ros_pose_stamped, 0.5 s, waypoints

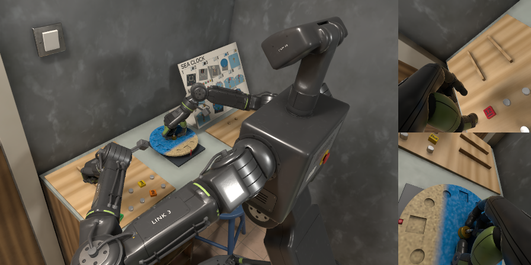R 501 -102 35, 0 -1 -100, 40 92 -1, 12, tips 17 28 106, 17 66 108, 6 44 72, -10 41 63, -22 41 56. L 433 296 117, 0 -1 -100, -100 6 0, 21, tips 15 -22 125, 15 -71 126, 7 -44 74, -10 -40 66, -22 -39 59. Base. Camera -164 679 864, 45 -65 -61, -77 -63 9
right_pose: {position: {x: 0.5009, y: -0.1022, z: 0.0347}, orientation: {x: 0.203, y: 0.979, z: -0.005, w: 0.001}}
right_gripper: {position: 0.0119}
right_thumb: {thumb_x: 0.0174, thumb_y: 0.0281, thumb_z: 0.1064}
right_index: {index_x: 0.0174, index_y: 0.0663, index_z: 0.1077}
right_middle: {middle_x: 0.0063, middle_y: 0.0436, middle_z: 0.0724}
right_ring: {ring_x: -0.0098, ring_y: 0.0408, ring_z: 0.0635}
right_little: {little_x: -0.0217, little_y: 0.0406, little_z: 0.0556}
left_pose: {position: {x: 0.4333, y: 0.2956, z: 0.1168}, orientation: {x: 0.685, y: -0.728, z: 0.004, w: 0.003}}
left_gripper: {position: 0.0206}
left_thumb: {thumb_x: 0.0150, thumb_y: -0.0220, thumb_z: 0.1246}
left_index: {index_x: 0.0148, index_y: -0.0715, index_z: 0.1256}
left_middle: {middle_x: 0.0067, middle_y: -0.0436, middle_z: 0.0740}
left_ring: {ring_x: -0.0099, ring_y: -0.0405, ring_z: 0.0660}
left_little: {little_x: -0.0216, little_y: -0.0395, little_z: 0.0591}
base: {forward: 0.0000, left: 0.0000, turn_left: 0.000}

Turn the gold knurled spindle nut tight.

right_pose: {position: {x: 0.5014, y: -0.0994, z: 0.0354}, orientation: {x: -0.342, y: 0.940, z: 0.000, w: 0.002}}
right_gripper: {position: 0.0117}
right_thumb: {thumb_x: 0.0181, thumb_y: 0.0284, thumb_z: 0.1065}
right_index: {index_x: 0.0179, index_y: 0.0661, index_z: 0.1077}
right_middle: {middle_x: 0.0063, middle_y: 0.0435, middle_z: 0.0735}
right_ring: {ring_x: -0.0098, ring_y: 0.0408, ring_z: 0.0648}
right_little: {little_x: -0.0218, little_y: 0.0402, little_z: 0.0578}
left_pose: {position: {x: 0.4332, y: 0.2957, z: 0.1168}, orientation: {x: 0.685, y: -0.728, z: 0.004, w: 0.002}}
left_gripper: {position: 0.0202}
left_thumb: {thumb_x: 0.0152, thumb_y: -0.0220, thumb_z: 0.1247}
left_index: {index_x: 0.0154, index_y: -0.0713, index_z: 0.1252}
left_ring: {ring_x: -0.0099, ring_y: -0.0406, ring_z: 0.0660}
left_little: {little_x: -0.0215, little_y: -0.0395, little_z: 0.0591}
